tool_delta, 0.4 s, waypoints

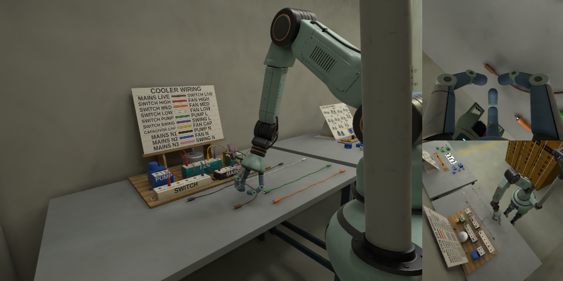R 101 374 741, -40 88 -25, 74 48 47, 22, tips 0 -19 133, 17 9 133, -16 10 133. Base. Camera 1227, -1 22 98, 100 6 0

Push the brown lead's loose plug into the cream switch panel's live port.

R497504552500502503500t500500500i500500500m500500500 B500500500
